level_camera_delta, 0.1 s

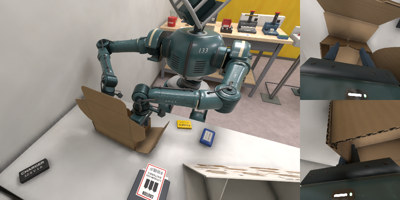R -253 590 516, -24 85 -46, 88 -2 -48, 10. L -37 543 412, -2 100 0, -48 -1 -88, 63. Base. Camera 628, 0 66 75, 100 0 0

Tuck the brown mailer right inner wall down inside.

R495524503502501500498 L501513500502500498499 B500500500
